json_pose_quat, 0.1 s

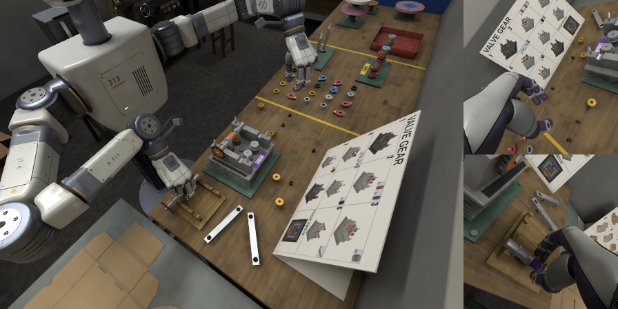R 419 -130 49, -1 -20 -98, 100 0 -1, 27, tips 14 26 124, 24 68 125, 6 68 125, -10 40 66, -21 39 59. L 532 326 206, 0 0 -100, -88 47 0, 33, tips 15 -23 125, 24 -71 126, 6 -70 125, -10 -40 66, -22 -39 60. Camera 766 -271 657, -40 44 -80, 80 60 -6
{"right": {"position": [0.419, -0.130, 0.049], "rotation": [0.069, 0.703, 0.704, -0.074], "gripper": 0.027, "thumb": [0.014, 0.026, 0.124], "index": [0.024, 0.068, 0.125], "middle": [0.006, 0.068, 0.125], "ring": [-0.010, 0.040, 0.066], "little": [-0.021, 0.039, 0.059]}, "left": {"position": [0.532, 0.326, 0.206], "rotation": [0.002, 0.514, -0.858, 0.000], "gripper": 0.033, "thumb": [0.015, -0.023, 0.125], "index": [0.024, -0.071, 0.126], "middle": [0.006, -0.070, 0.125], "ring": [-0.010, -0.040, 0.066], "little": [-0.022, -0.039, 0.060]}}

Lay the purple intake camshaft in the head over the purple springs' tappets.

{"right": {"position": [0.419, -0.130, 0.043], "thumb": [0.015, 0.026, 0.124], "middle": [0.006, 0.067, 0.126]}, "left": {"ring": [-0.010, -0.040, 0.065], "little": [-0.021, -0.039, 0.059]}}
